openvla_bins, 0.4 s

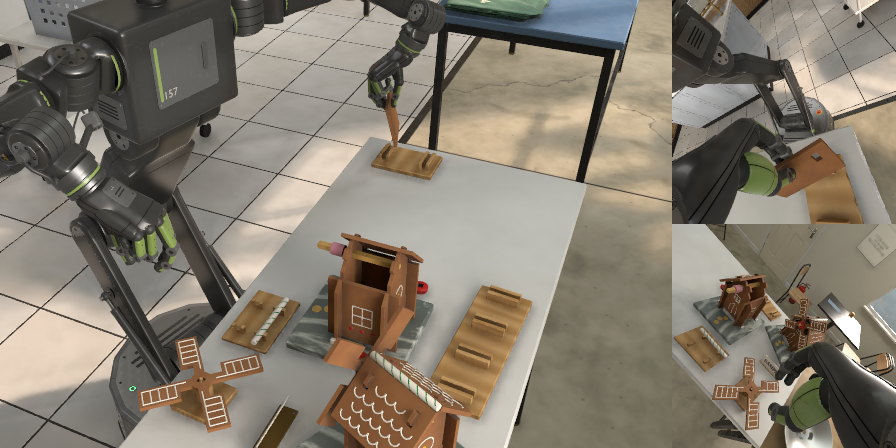R -275 49 1057, -1 81 59, 99 10 -12, 31, tips 14 24 125, 24 69 126, 6 70 126, -10 40 66, -21 39 60. L 124 -284 1712, 15 84 52, 98 -9 -15, 1, tips 15 -39 125, 24 -54 126, 7 -55 125, -10 -42 56, -22 -41 51. Base. Camera 954, 0 -80 -60

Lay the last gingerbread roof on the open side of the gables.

128 127 128 128 128 128 82 128 128 128 128 128 128 128 128 128 128 128 128 128 128 128 127 128 129 128 128 128 0 128 128 128 128 128 128 128 128 128 128 128 128 128 128 128 129 128 127
